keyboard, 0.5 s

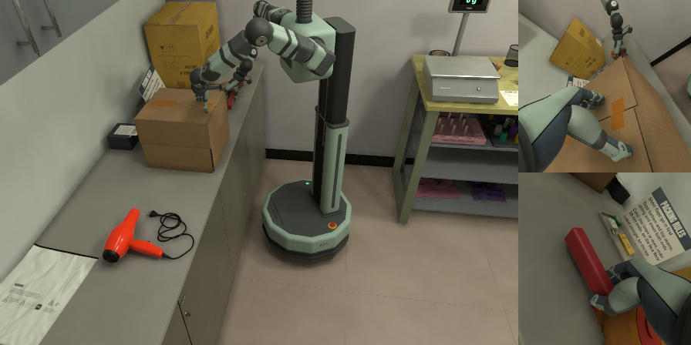R -199 1075 1910, 0 100 0, -97 0 -24, 16, tips 15 24 104, 20 55 105, 3 50 105, -10 48 102. L -265 832 1440, -1 100 3, 24 3 -97, 81, tips 13 9 102, 18 -89 104, 3 -90 105, -11 -90 102. Base. Camera 1895, -3 64 76, 100 4 0

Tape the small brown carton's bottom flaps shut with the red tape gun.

R> x16 thumb 1 4 -6 index 0 -4 -3 middle 0 -2 -2 L> x9
